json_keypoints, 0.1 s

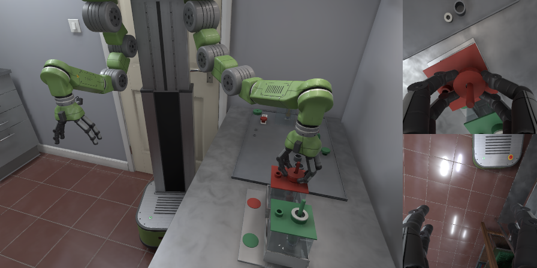R 373 -266 972, 0 0 -100, 0 100 0, 126, tips 18 -74 147, 18 74 147, -18 74 147, -18 -74 147. L 546 503 966, 0 0 -100, 66 75 0, 33, tips 19 24 146, 18 -25 146, -18 -23 145, -18 22 145. Base. Camera 1124 243 1454, -85 -4 -52, -4 100 -1
{"right": {"points": [373.3, -266.3, 1091.9, 373.1, -339.3, 971.9, 373.1, -193.2, 971.9], "thumb": [18.4, -73.8, 146.7], "index": [18.4, 73.6, 146.7], "middle": [-18.4, 73.6, 146.7], "ring": [-18.4, -73.6, 146.7]}, "left": {"points": [545.7, 503.2, 1086.5, 563.3, 523.3, 966.5, 528.0, 483.4, 966.5], "thumb": [19.0, 23.8, 145.5], "index": [18.4, -25.5, 145.5], "middle": [-18.4, -22.9, 145.2], "ring": [-18.4, 22.5, 145.0]}, "base": [0.0, 0.0, 0.000]}

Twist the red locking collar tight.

{"right": {"points": [373.4, -265.8, 1092.1, 373.3, -339.0, 972.2, 373.3, -192.9, 972.0]}, "left": {"points": [544.8, 503.7, 1084.6, 563.1, 509.8, 964.6, 526.2, 497.6, 964.7], "thumb": [18.1, -2.6, 133.9], "index": [18.4, 11.5, 127.7], "middle": [-18.4, 11.0, 128.5], "ring": [-18.4, -10.9, 128.4]}, "base": [-0.1, 0.1, 0.000]}
